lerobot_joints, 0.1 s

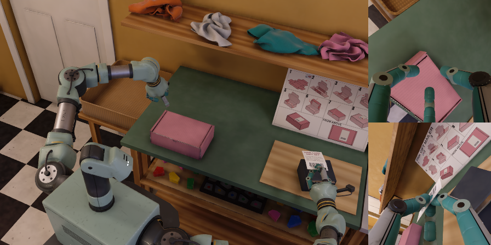R joints 92 68 -121 74 -113 -42 48, 665 -448 164, 88 47 0, 0 0 -100, 0, tips 0 -7 146, 6 5 145, -6 5 146. L joints 112 36 -110 82 114 -82 -108, 658 246 183, 41 2 -91, 91 3 41, 39, tips 0 28 146, 24 -14 147, -24 -14 147. Torso joints 237. Base. Camera -351 -490 1237, 61 38 -69, 54 -84 2
{"right_j1.pos": 92.1, "right_j2.pos": 67.6, "right_j3.pos": -121.3, "right_j4.pos": 74.0, "right_j5.pos": -112.6, "right_j6.pos": -42.4, "right_j7.pos": 48.1, "right_grip.pos": 0, "right_thumb_x.pos": 0.0, "right_thumb_y.pos": -6.6, "right_thumb_z.pos": 146.3, "right_index_x.pos": 5.7, "right_index_y.pos": 4.7, "right_index_z.pos": 145.4, "right_middle_x.pos": -5.6, "right_middle_y.pos": 4.7, "right_middle_z.pos": 145.7, "left_j1.pos": 112.3, "left_j2.pos": 36.1, "left_j3.pos": -110.2, "left_j4.pos": 82.2, "left_j5.pos": 114.1, "left_j6.pos": -82.0, "left_j7.pos": -108.2, "left_grip.pos": 28, "left_thumb_x.pos": 0.0, "left_thumb_y.pos": 28.0, "left_thumb_z.pos": 146.4, "left_index_x.pos": 24.0, "left_index_y.pos": -13.5, "left_index_z.pos": 146.6, "left_middle_x.pos": -23.8, "left_middle_y.pos": -14.0, "left_middle_z.pos": 146.7, "t1.pos": 236.8, "forward.pos": 0.0, "left.pos": 0.0, "turn_left.pos": 0.0}

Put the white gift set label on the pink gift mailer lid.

{"right_j1.pos": 88.2, "right_j2.pos": 69.7, "right_j3.pos": -112.4, "right_j4.pos": 90.3, "right_j5.pos": -93.4, "right_j6.pos": -28.1, "right_j7.pos": 15.8, "right_grip.pos": 1, "right_thumb_x.pos": 0.0, "right_thumb_y.pos": 6.9, "right_thumb_z.pos": 139.5, "right_index_x.pos": -8.0, "right_index_y.pos": -4.6, "right_index_z.pos": 135.6, "right_middle_x.pos": 9.2, "right_middle_y.pos": -4.7, "right_middle_z.pos": 135.6, "left_j1.pos": 112.3, "left_j2.pos": 36.0, "left_j3.pos": -110.2, "left_j4.pos": 82.1, "left_j5.pos": 114.2, "left_j6.pos": -82.1, "left_j7.pos": -108.2, "left_grip.pos": 28, "left_thumb_x.pos": 0.0, "left_thumb_y.pos": 27.6, "left_thumb_z.pos": 146.5, "left_index_x.pos": 24.2, "left_index_y.pos": -13.7, "left_index_z.pos": 146.7, "left_middle_x.pos": -24.0, "left_middle_y.pos": -14.2, "left_middle_z.pos": 146.8, "t1.pos": 236.3, "forward.pos": 0.0, "left.pos": -0.2, "turn_left.pos": 0.0}
